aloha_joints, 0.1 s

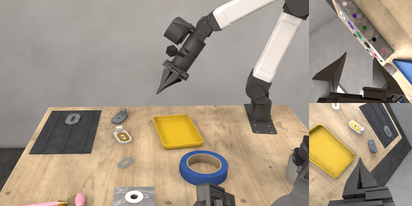R joints -12 -18 140 27 66 99, 370 -254 99, 54 30 -79, 83 -33 45, 0. L joints -49 -44 153 29 34 3, 276 334 118, 87 -25 -42, -9 76 -64, 75. Camera 296 692 504, 8 -90 -42, -100 -9 0
[-0.857, -0.776, 2.668, 0.513, 0.601, 0.045, 1.00, -0.207, -0.310, 2.439, 0.473, 1.156, 1.734, 0.00]

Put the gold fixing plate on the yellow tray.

[-0.857, -0.776, 2.668, 0.513, 0.601, 0.045, 1.00, -0.094, -0.219, 2.322, 0.550, 1.271, 1.691, 0.01]
